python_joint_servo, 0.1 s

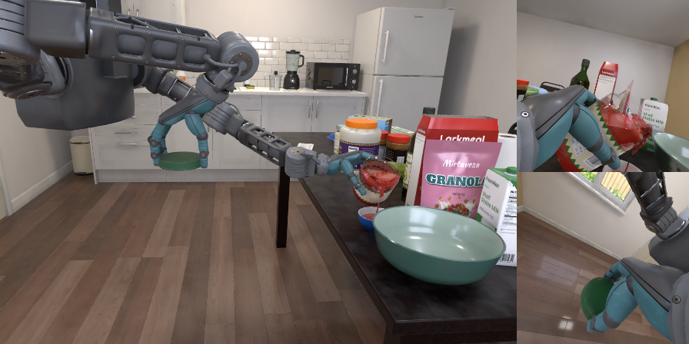R joints 112 48 -114 91 125 -114 -144, 455 -303 233, 1 -1 -100, -99 -10 -1, 78, tips 16 1 124, 21 94 125, 4 94 125, -12 89 122. L joints 60 5 -70 39 135 38 -24, 848 69 121, 82 -38 -43, -57 -64 -51, 93, tips 13 9 124, 20 -99 126, 3 -99 126, -13 -100 122. Torso joints 352. Base. Camera 768 -914 423, -24 92 -30, 97 26 2
right.servo_j([1.958, 0.841, -1.987, 1.583, 2.181, -1.988, -2.512])
right.gripper.move(0.078)
right.move_thumb(0.016, 0.001, 0.124)
right.move_index(0.021, 0.094, 0.125)
right.move_middle(0.004, 0.094, 0.125)
right.move_ring(-0.012, 0.089, 0.122)
left.servo_j([1.053, 0.084, -1.216, 0.682, 2.361, 0.669, -0.423])
left.gripper.move(0.093)
left.move_thumb(0.013, 0.009, 0.124)
left.move_index(0.020, -0.099, 0.126)
left.move_middle(0.003, -0.099, 0.126)
left.move_ring(-0.013, -0.100, 0.122)
torso.move(0.352)
base.move(0.000, 0.000, 0.000)

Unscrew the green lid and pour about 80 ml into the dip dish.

right.servo_j([1.958, 0.839, -1.987, 1.580, 2.180, -1.988, -2.514])
right.gripper.move(0.062)
right.move_thumb(0.017, 0.050, 0.115)
right.move_index(0.020, 0.064, 0.124)
right.move_middle(0.005, 0.078, 0.124)
right.move_ring(-0.011, 0.083, 0.122)
left.servo_j([1.051, 0.088, -1.188, 0.702, 2.357, 0.667, -0.368])
left.gripper.move(0.078)
left.move_thumb(0.017, -0.043, 0.124)
left.move_index(0.020, -0.072, 0.128)
left.move_middle(0.004, -0.081, 0.124)
left.move_ring(-0.012, -0.096, 0.123)
